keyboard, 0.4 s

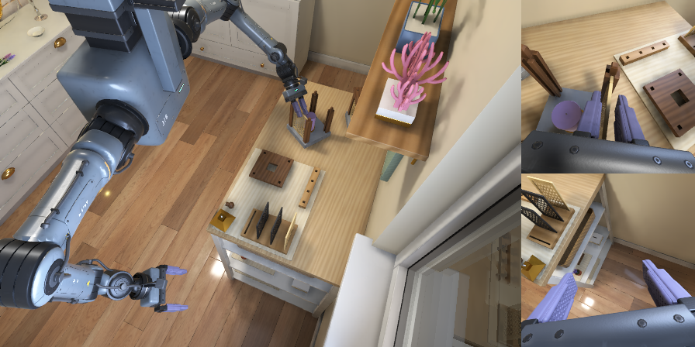R -253 982 215, 62 77 10, 15 1 -99, 94. L 175 1067 1008, 38 68 -63, -86 0 -52, 22. Base. Camera 2045, -1 84 54, 100 2 0

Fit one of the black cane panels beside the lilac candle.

L> a10 r45 w13
